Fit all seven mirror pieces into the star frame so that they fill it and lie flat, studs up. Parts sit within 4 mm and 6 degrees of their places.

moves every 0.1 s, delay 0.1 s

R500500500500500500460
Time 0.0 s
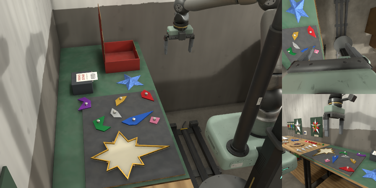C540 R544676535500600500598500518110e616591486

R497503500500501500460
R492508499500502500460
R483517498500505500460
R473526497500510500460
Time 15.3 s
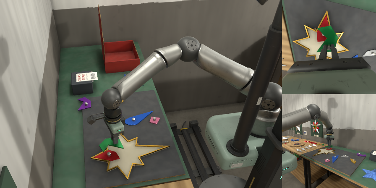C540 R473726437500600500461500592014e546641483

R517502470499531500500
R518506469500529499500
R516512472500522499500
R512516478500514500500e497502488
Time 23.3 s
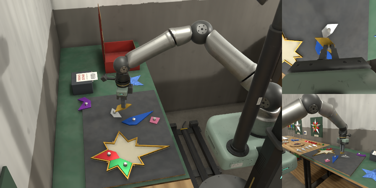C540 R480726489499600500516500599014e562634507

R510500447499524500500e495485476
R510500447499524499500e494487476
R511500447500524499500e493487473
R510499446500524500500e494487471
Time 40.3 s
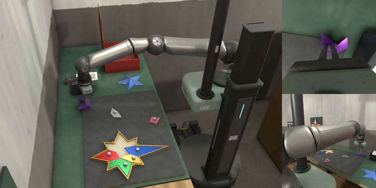C540 R429738511495600497459500591014e517669541

R513470483500519500500
R520477475500525500500
R523488470500530500500
R524496468500532499500e506481493
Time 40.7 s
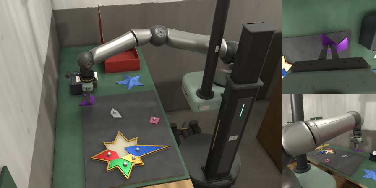C540 R436727503494600499489500599014e520657542

R523498470500531500500e505485492
R522500472500531500500
R522500473499532500500
R521500473499532500500
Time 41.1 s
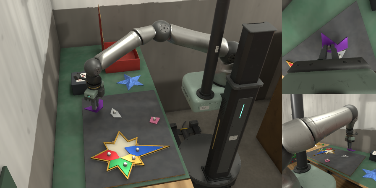C540 R446727490494600502537500593014e522649538

R520499474500532500500
R520499474500532499500
R521500474500532499500
R521500473500532500500
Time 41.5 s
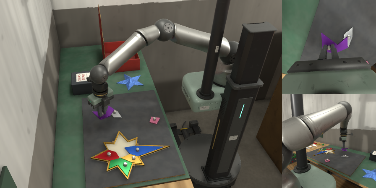C540 R455726478497600504577500564014e525644531

R522500472500532500500e506494483
R523500471500531500500e506495483
R524500469500531500500
R526502467500531500500
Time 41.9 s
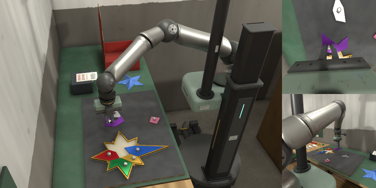C540 R465726465499600506598500521014e528641522

R526505466500529500500
R522511471500521500500
R517515477500513500500
R510516487499506500500e498509495
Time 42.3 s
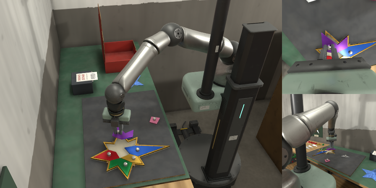C540 R475730451501600506599500483014e532640512

R504514495e496508501
R500510500e497506501
R500506499e498504500
R500504500
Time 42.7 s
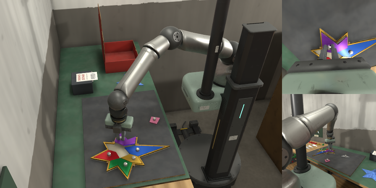C540 R477735449501600505598500480014e531644510

R500502501
hold
R500500500
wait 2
R500501500
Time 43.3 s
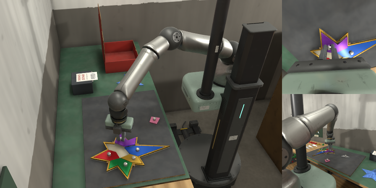C540 R477736449501600505598500480014e530644510

R500503500501500500500
R500505500
R500505500
R500504500
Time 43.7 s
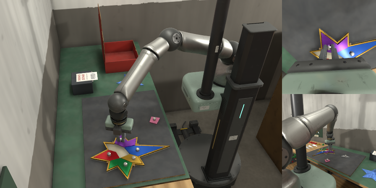C540 R477738449501600506598500480014e530645510

R500503500
R500502500
hold
hold
R500501500500500500515
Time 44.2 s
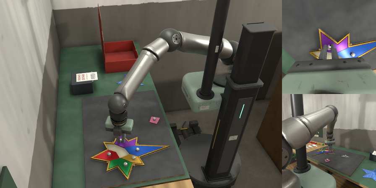C540 R477739449501600506598500480014e530646510

hold
hold
hold
R500495500
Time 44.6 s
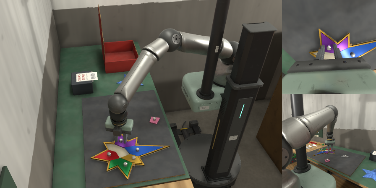C540 R477739449501600506598500480029e530646510

R500488500
R498479507500495500500
R495472520499486500500
R493474534499477500500
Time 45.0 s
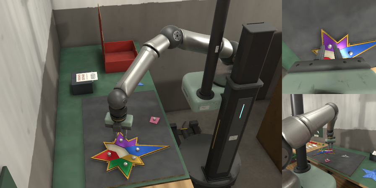C540 R477732451501600506599500487029e531643511

R490485544499472500500e497482541
R489494548498469499500
R489498549498469499500
R490500547498470499500
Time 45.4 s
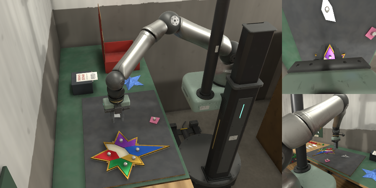C540 R472726474499600503593500535029e530633533

R490501546498471499500
R491502541499477499500
R493503533500484499500e498504527
R495504523500490499500
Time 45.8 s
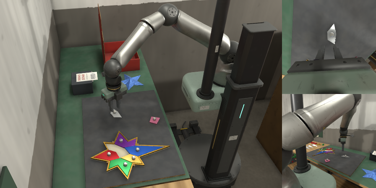C540 R468727490499600501577500564029e530632545

R497505516
R498504509500499500500
R499504505
R500503502
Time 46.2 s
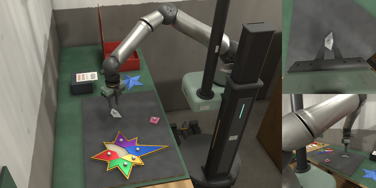C540 R467729497500600500572500569029e529634551

hold
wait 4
R500500499
hold
hold
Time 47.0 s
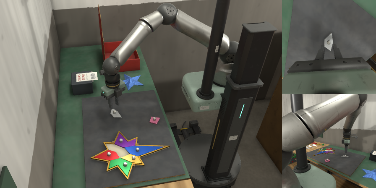C540 R467729497500600500573500569029e529634551

hold
R500507500
R500514499
R499517499
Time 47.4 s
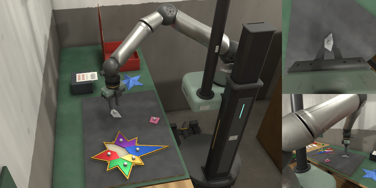C540 R467732497500600500573500569029e529635551

R500517500
R500515500
R500511500
R500507500
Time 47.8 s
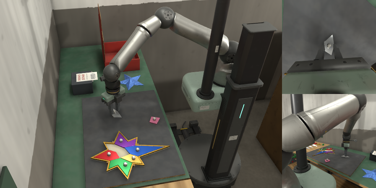C540 R467738496500600500573500569029e527638550

R500504500
R500502500
hold
R500500500500500500471
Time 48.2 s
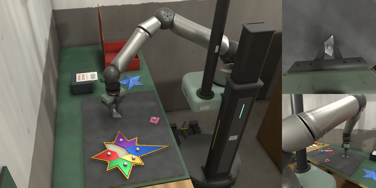C540 R467740496500600500573500569029e526639550

hold
hold
hold
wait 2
R500493500
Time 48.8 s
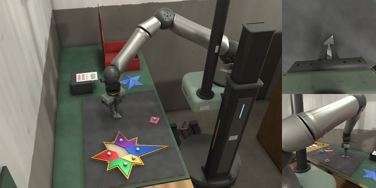C540 R467740496500600500573500569014e526639550

R500484499
R500474490500497500500
R501469479500492500500e503493492
R502476465500488500500
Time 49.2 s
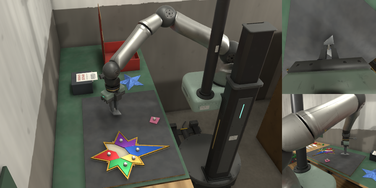C540 R467731493500600500570500571014e528636549

R502488455500485500500
R502496450500483500500
R502499449500483500500
R501500449500483500500
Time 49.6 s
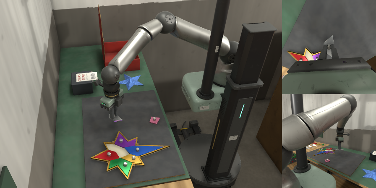C540 R468726473500600500551500586014e527639538

R502501450500483500500e496523463
R502503451500484500500e499526463
R502507454500486500500
R502512462500490501500
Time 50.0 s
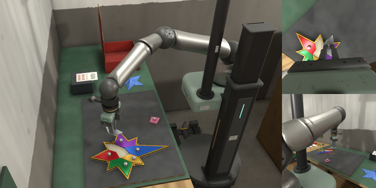C540 R468727451501600500528499596014e525649521

R501516474500495501500
R500516486499498500500
R500513495
R500509500
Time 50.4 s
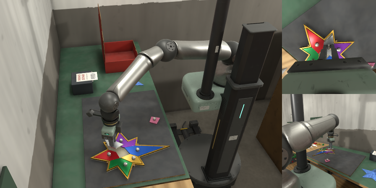C540 R469734441500600500521500598014e526658509

R500506500
R500504500
R500503500
hold
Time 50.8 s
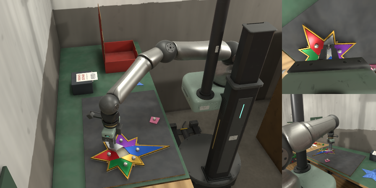C540 R469736441500600500521500598014e526659509

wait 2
R500501500
R500503500
R500504500
R500504500
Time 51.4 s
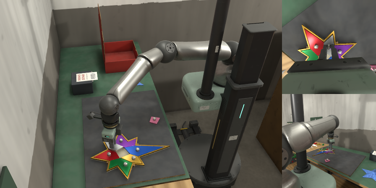C540 R469737441500600500521500598014e526660509

R499504501
R499504501
hold
hold
